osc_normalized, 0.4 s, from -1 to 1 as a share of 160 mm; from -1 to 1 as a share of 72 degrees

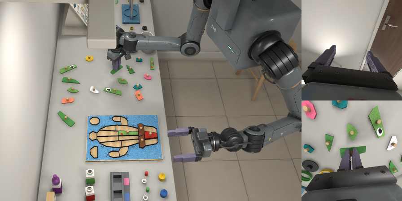R 357 -446 73, -1 0 -100, 86 50 -1, 11. L 428 296 399, 97 -26 -3, 26 97 0, 94. Base. Camera 875 893 1470, -32 -57 -75, -91 40 8

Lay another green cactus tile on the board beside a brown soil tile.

[0.138, 0.605, -0.002, 0.000, -0.007, 0.431, 1.00, 0.000, 0.000, 0.000, 0.000, 0.000, 0.000, -1.00, 0.000, 0.000, 0.000]
